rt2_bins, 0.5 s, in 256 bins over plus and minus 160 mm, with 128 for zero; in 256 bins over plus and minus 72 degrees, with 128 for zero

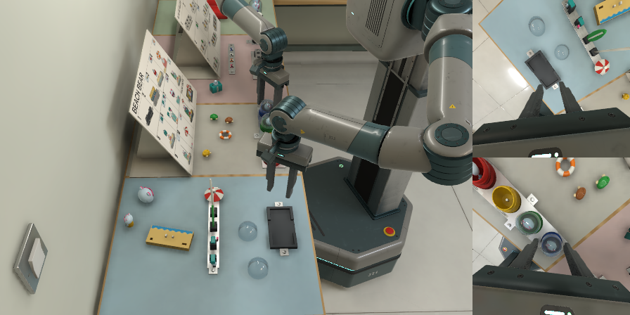R 377 -105 38, 0 0 -100, 31 -95 1, 68. L 533 320 128, 0 0 -100, 69 -73 0, 42. Base. Camera 928 1011 1061, -25 -65 -72, -93 36 1

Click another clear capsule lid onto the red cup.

0 131 117 165 128 128 124 119 171 137 116 128 128 114 99 128 128 128
